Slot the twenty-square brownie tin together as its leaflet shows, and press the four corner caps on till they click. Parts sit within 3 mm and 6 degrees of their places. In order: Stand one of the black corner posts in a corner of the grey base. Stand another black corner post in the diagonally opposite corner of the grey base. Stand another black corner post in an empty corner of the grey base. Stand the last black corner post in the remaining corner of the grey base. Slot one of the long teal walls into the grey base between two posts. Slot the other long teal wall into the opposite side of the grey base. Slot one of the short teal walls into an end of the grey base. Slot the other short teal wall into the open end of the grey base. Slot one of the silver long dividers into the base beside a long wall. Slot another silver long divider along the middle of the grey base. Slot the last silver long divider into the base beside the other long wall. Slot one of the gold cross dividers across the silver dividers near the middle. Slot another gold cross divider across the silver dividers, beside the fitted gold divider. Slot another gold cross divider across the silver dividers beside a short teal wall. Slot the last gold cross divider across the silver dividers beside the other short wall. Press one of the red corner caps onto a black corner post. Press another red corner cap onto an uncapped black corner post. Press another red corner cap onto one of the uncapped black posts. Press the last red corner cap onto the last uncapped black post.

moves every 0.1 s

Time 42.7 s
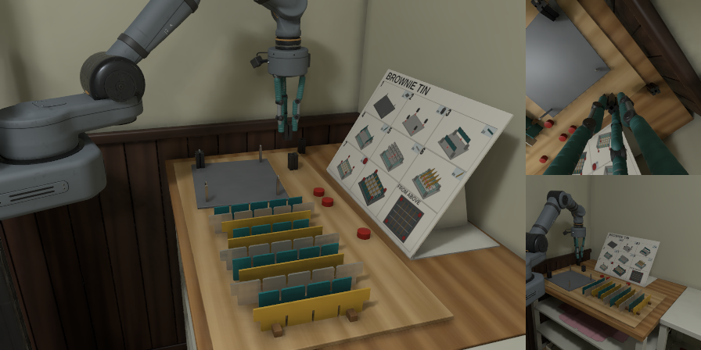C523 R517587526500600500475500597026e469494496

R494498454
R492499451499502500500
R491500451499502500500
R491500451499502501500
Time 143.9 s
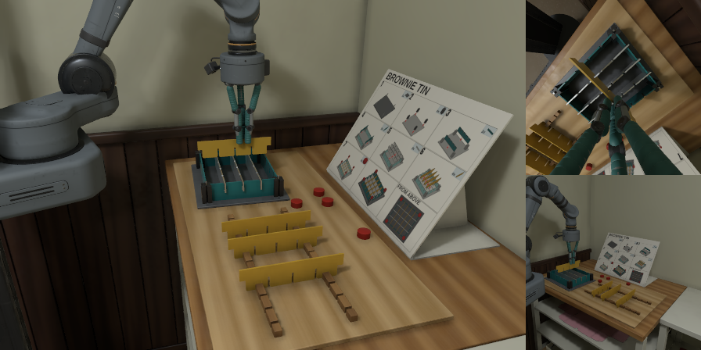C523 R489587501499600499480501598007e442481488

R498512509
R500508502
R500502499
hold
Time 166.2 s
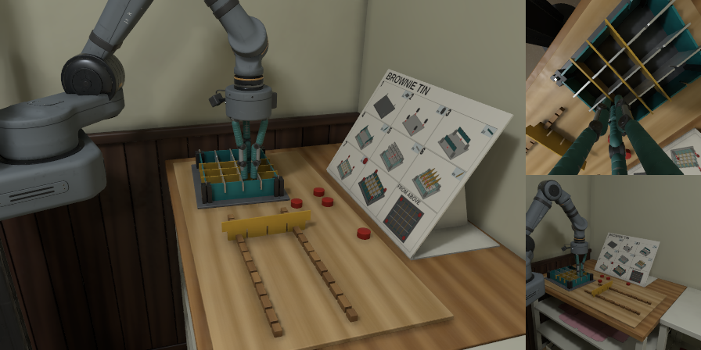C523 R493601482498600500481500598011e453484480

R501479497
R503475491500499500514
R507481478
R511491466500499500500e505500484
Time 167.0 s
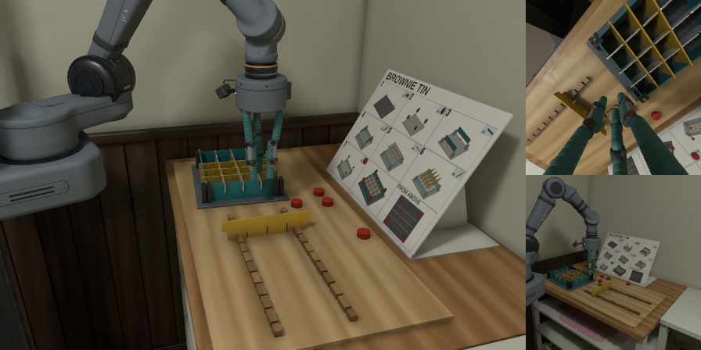C523 R501591458499600500478499597025e454482468

R515500453
R515501455499499500500
R513507463499499499500
R509512473500499499500
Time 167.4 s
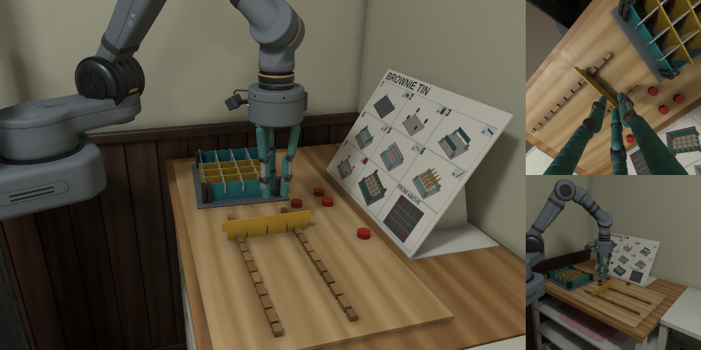C523 R507592439499600500475499597025e462485456

R504514486
R502512495
R500507500499500500500
hold
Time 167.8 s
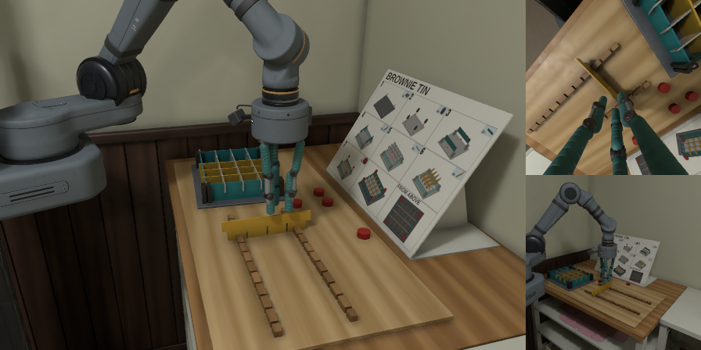C523 R508597435499600500475499597025e465487453

hold
hold
hold
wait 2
R500505500
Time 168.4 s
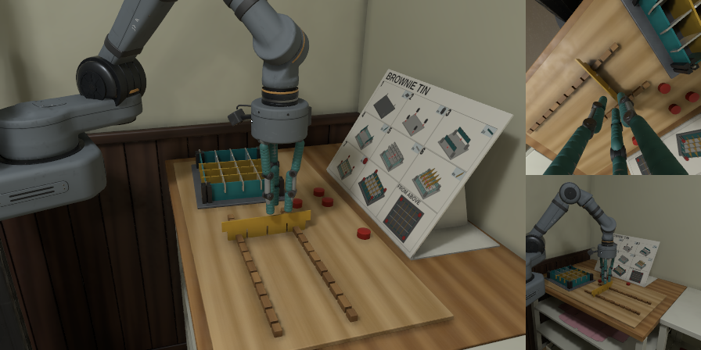C523 R508597435499600500475500597025e465487453

R500511500
R500514500
R501512500500500500475
R500507500
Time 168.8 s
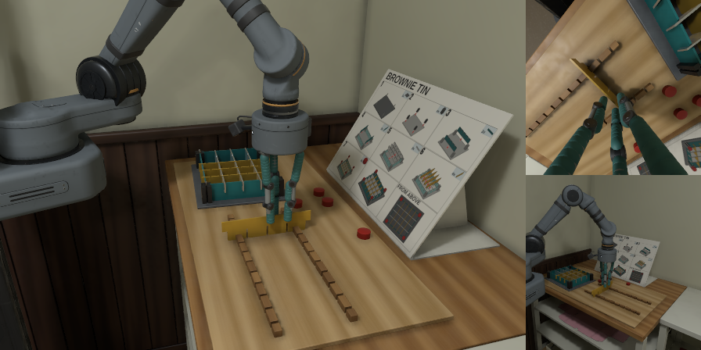C523 R508603435499600500475500597021e468489453

R500503500
R500501500
hold
hold
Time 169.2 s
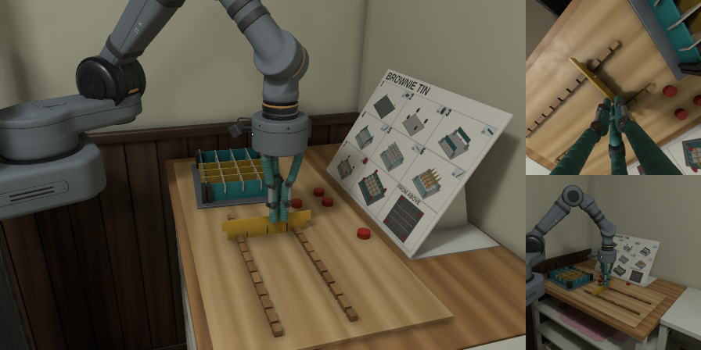C523 R508603435499600500475500597008e468490452

R500494500
R500487500
R500476500
R499468501
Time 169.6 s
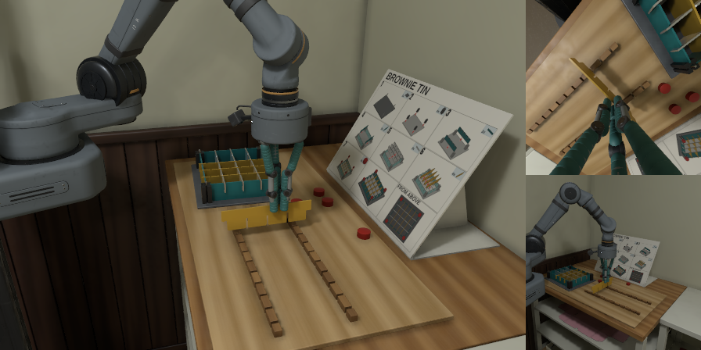C523 R508597435500600500475500597007e465487453

R498466506
R496471514
R492483528
R488494541500501500500
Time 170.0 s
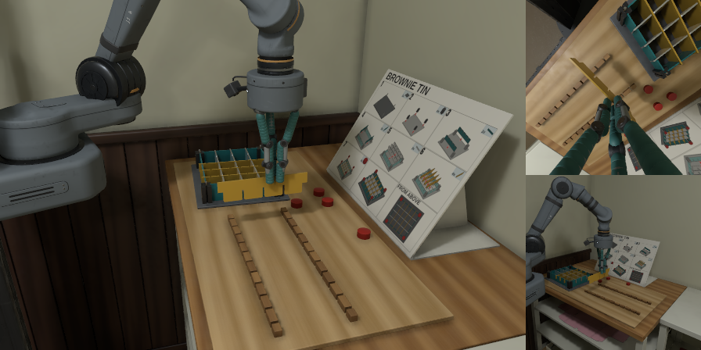C523 R506585442500600500475500597007e458482459

R486499549
R486500550500501501500
R486500550500501501500
R487500550501501500500
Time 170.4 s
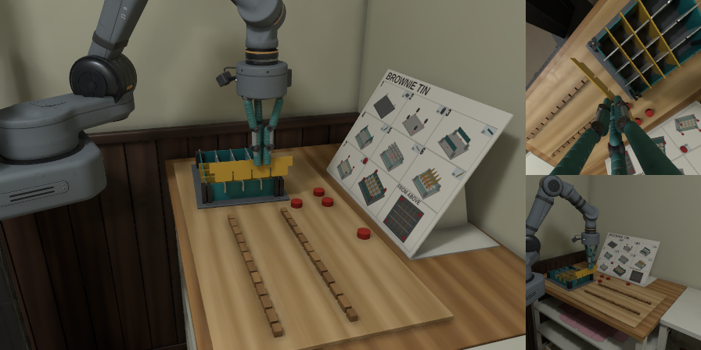C523 R500585466499600499477500597007e451480471

R486500550501501500500
R486499550
R486500550500501500500
R486500550500502500500
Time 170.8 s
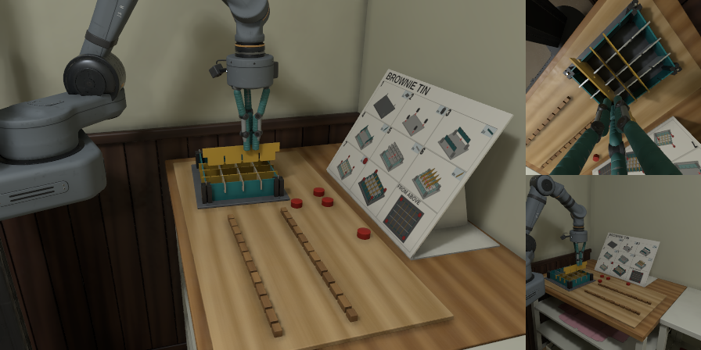C523 R494585486499600499478501598007e445480481

R486500550
R487500549501501500500
R488503543
R490506535501501500500
